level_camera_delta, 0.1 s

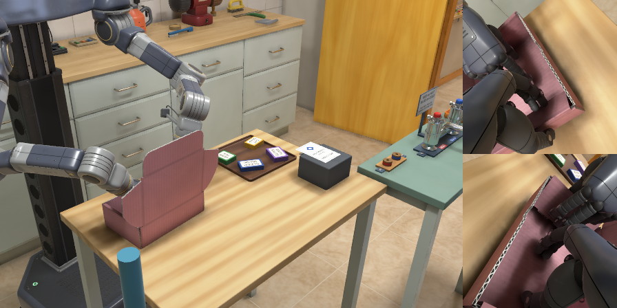R -222 723 971, 5 100 -3, 67 -1 75, 57, tips 15 11 124, 24 83 126, 6 83 125, -10 40 66, -21 39 59. L -148 695 1073, 14 98 16, 65 -21 73, 33, tips 15 -23 124, 24 -69 124, 6 -72 124, -10 -40 65, -21 -39 59. Base. Camera 741, 0 48 88, 100 -1 0

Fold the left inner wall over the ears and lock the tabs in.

R499521500500500501506t501499500i500511500m500500500r500500500l500500500 L505509501510500491492t500496499i499503500m500504500r500500498l500500499 B500500500
